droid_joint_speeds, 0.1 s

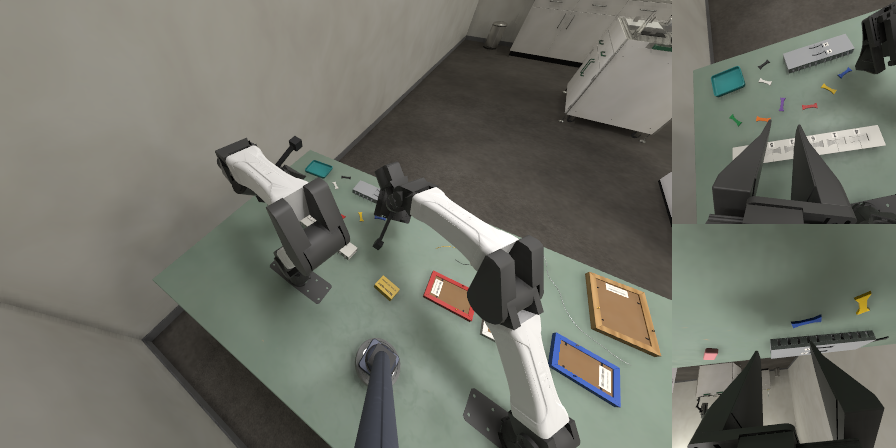R joints 61 52 52 45 116 35, 385 177 50, 61 20 -76, -31 95 0, 58. L joints -78 -32 130 75 44 78, 239 407 194, 72 -7 -69, -34 -90 -27, 30. Camera -101 44 637, 48 36 -80, 60 -80 0

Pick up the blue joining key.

[0.09, 0.49, -0.61, 0.00, 0.09, -0.40, 0.22, 0.00, 0.00, 0.00, 0.00, 0.00, 0.00, 0.61]
